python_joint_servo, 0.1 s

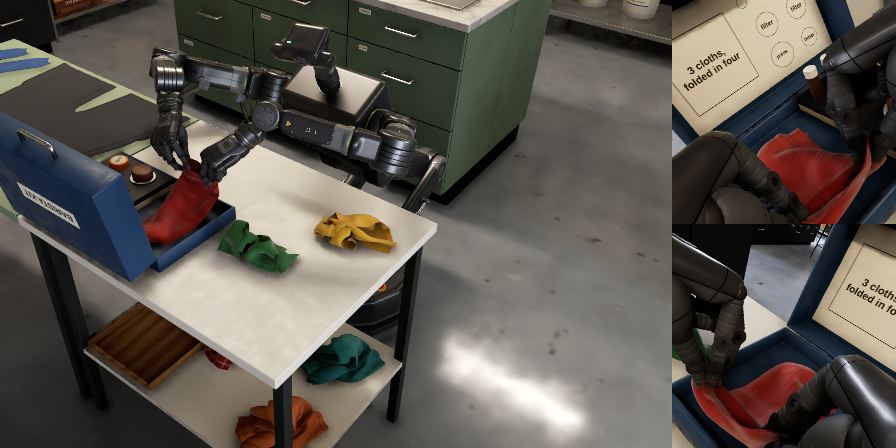R joints 136 45 -88 96 99 -58 39, 629 -95 110, -1 36 -93, 92 37 13, 0, tips 15 39 125, 24 49 125, 5 50 124, -10 43 56, -22 42 51. L joints 139 30 -90 94 87 -60 56, 631 -1 110, 4 -29 -96, -93 33 -14, 0, tips 14 -39 126, 24 -47 125, 7 -52 128, -10 -43 56, -22 -42 51. Torso joints 52. Base. Camera 1579 1034 1044, -65 -45 -61, -59 81 3
right.servo_j([2.380, 0.783, -1.533, 1.675, 1.727, -1.015, 0.676])
right.gripper.move(0.000)
right.move_thumb(0.015, 0.039, 0.125)
right.move_index(0.024, 0.049, 0.125)
right.move_middle(0.005, 0.050, 0.124)
right.move_ring(-0.010, 0.043, 0.056)
right.move_little(-0.022, 0.042, 0.051)
left.servo_j([2.426, 0.516, -1.569, 1.636, 1.526, -1.052, 0.971])
left.gripper.move(0.000)
left.move_thumb(0.014, -0.039, 0.126)
left.move_index(0.024, -0.047, 0.125)
left.move_middle(0.007, -0.052, 0.128)
left.move_ring(-0.010, -0.043, 0.056)
left.move_little(-0.022, -0.042, 0.051)
torso.move(0.052)
base.move(0.000, 0.000, 0.000)

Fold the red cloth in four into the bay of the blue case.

right.servo_j([2.399, 0.804, -1.548, 1.723, 1.735, -1.025, 0.707])
right.move_thumb(0.018, 0.062, 0.115)
right.move_index(0.020, 0.037, 0.120)
right.move_middle(0.005, 0.040, 0.119)
right.move_ring(-0.011, 0.043, 0.056)
right.move_little(-0.021, 0.042, 0.051)
left.servo_j([2.445, 0.529, -1.584, 1.676, 1.550, -1.065, 0.996])
left.move_thumb(0.016, -0.057, 0.121)
left.move_index(0.022, -0.042, 0.123)
left.move_middle(0.006, -0.042, 0.123)
left.move_little(-0.021, -0.041, 0.051)
